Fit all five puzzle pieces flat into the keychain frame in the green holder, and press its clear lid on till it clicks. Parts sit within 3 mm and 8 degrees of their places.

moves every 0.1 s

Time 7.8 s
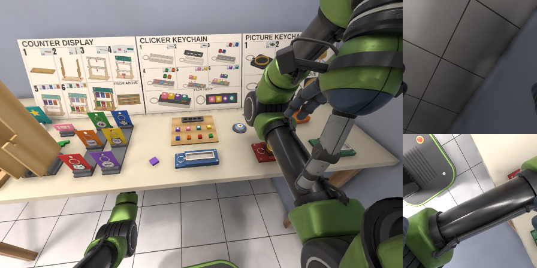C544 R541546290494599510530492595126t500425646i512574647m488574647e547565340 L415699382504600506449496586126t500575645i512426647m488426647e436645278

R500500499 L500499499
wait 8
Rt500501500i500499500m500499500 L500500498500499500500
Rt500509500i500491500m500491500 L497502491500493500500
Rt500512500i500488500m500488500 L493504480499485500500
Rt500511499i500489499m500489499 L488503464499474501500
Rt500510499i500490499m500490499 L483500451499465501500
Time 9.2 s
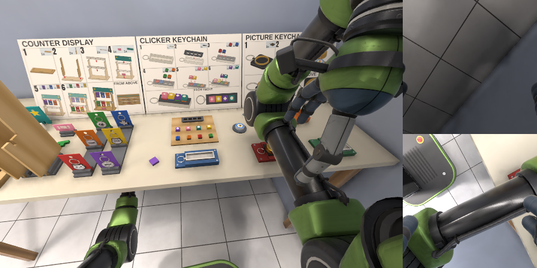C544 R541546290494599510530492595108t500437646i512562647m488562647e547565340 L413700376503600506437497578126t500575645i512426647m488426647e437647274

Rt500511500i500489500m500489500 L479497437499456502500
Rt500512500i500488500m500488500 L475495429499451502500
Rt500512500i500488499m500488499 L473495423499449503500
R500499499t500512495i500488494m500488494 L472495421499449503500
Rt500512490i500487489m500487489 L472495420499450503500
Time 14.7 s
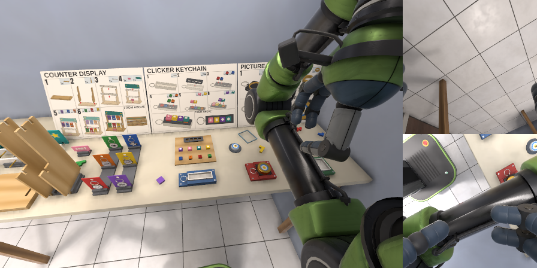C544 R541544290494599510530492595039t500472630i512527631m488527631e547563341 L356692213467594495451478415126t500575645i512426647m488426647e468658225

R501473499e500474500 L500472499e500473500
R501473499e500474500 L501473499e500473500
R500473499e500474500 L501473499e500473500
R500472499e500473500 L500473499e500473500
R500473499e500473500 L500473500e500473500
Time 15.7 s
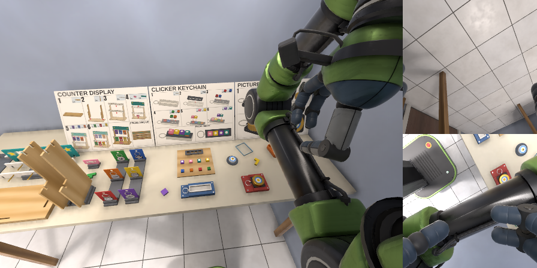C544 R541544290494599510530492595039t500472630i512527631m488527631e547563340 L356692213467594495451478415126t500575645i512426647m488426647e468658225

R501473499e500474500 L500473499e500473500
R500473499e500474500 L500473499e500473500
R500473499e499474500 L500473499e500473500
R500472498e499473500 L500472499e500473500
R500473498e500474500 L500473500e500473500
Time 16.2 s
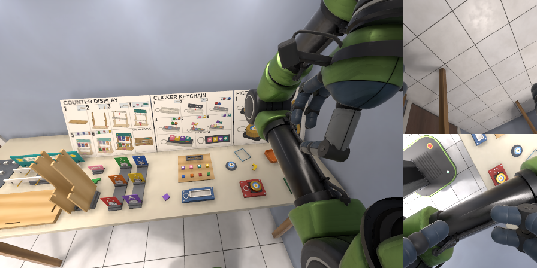C544 R541544290495599510530492595039t500472630i512527631m488527631e547563340 L356692213467594495451478415126t500575645i512426647m488426647e468658225

R500473498e500474500 L501473500e501473500
R501473499e500474500 L501474500e501473500
R501473499e500474500 L501473499e501473500
R501472499e500473500 L500472499e500473500
R500473499e500474500 L500473499e500473500
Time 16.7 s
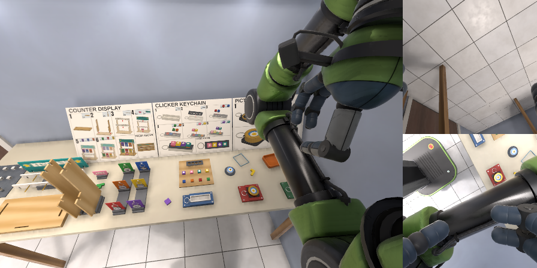C544 R541544290495599510530492595039t500472630i512527631m488527631e547563340 L356692213467594495451478415126t500575645i512426647m488426647e468658225

R500473499e500474500 L500473499e500473500
R500473499e500474500 L500473499e500473500
R500473498e500474500 L500473499e500473500
R500473498e500473500 L500473499e500473500
R501473498e500473500 L500473499e500473500
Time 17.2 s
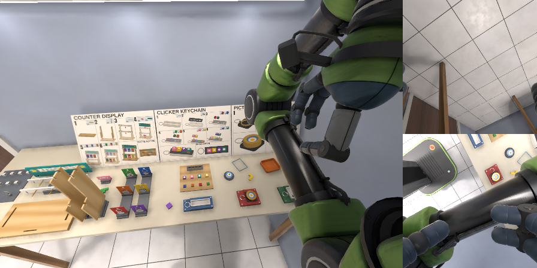C544 R541544290494599510530492595039t500472630i512527631m488527631e547563340 L356692213467594495451478415126t500575645i512426647m488426647e468658225

R501474499e500475500 L500474499e500473500
R501476499e500477500 L500476499e501473500
R500480499e500481500 L500480499e501474500
R500484499e499485500 L501485499e501480500
R500489498 L501489499e501487500
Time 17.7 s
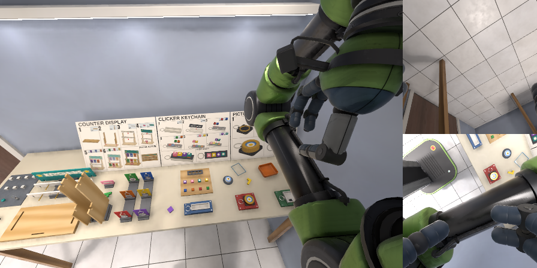C544 R541546290494599510530492595039t500472630i512527631m488527631e547565340 L356693213467594495451478415126t500575645i512426647m488426647e468658225

R500493498 Le500493500
hold
hold
R501499499
hold
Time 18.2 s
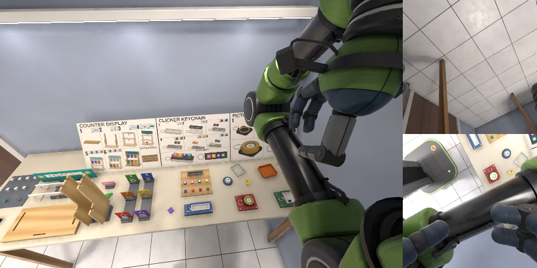C544 R541546290495599510530492595039t500472630i512527631m488527631e547565340 L356694213467594495451478415126t500575645i512426647m488426647e468658225

hold
hold
R500498499 L500498499
R500495499e499496500 L500495499e500496500
R500488498e499488500 L500488500e500489500
R500479498e500480500 L500479500e500481500
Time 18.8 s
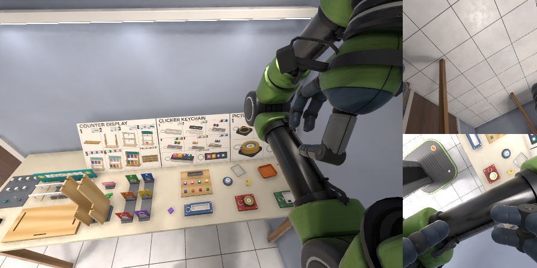C544 R541546290495599510530492595039t500472630i512527631m488527631e547565340 L356693213467594495451478415126t500575645i512426647m488426647e468658225

R501471498e500472500 L500471499e499476500
R501468498e500469500 L500468499e499474500
R501469498e500471500 L500470499e499473500
R500471499e499472500 L500471499e500473500
R500471499e499473500 L500471499e500473500
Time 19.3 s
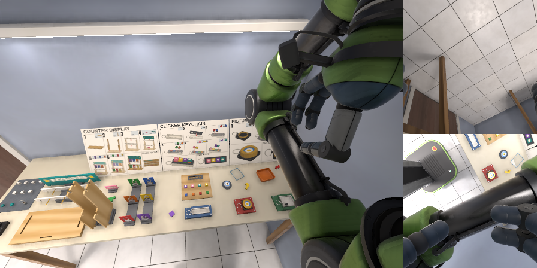C544 R541544290495599510530492595039t500472630i512527631m488527631e547563340 L356692213467594495451478415126t500575645i512426647m488426647e468658225

R500473499e499474500 L500473499e500473500
R500473499e500474500 L500473499e500473500
R501474498e500475500 L500473499e500473500
R501475498e500476500 L501475499e501473500
R501480498e500481500 L501480499e502473500
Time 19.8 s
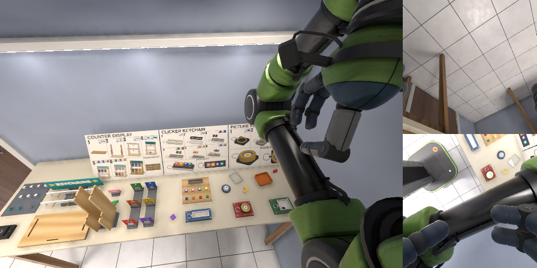C544 R541544290495599510530492595039t500472630i512527631m488527631e547563340 L356692213467594495451478415126t500575645i512426647m488426647e468658225

R500488499 L501488499
hold
R500498499
hold
hold
